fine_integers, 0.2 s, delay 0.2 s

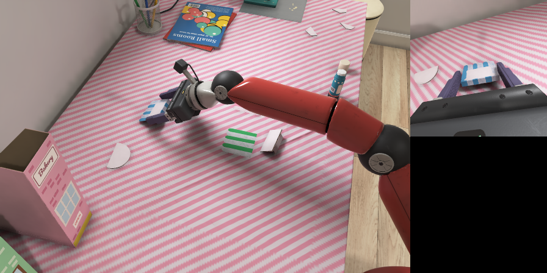R 815 -199 27, 83 0 -56, 0 -100 0, 80. Camera 487 400 722, 20 -60 -77, -95 -31 -1
81549,-19907,2726,-27733,38,-14742,8015

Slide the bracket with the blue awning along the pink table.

81665,-20006,2292,-27732,49,-14755,9368
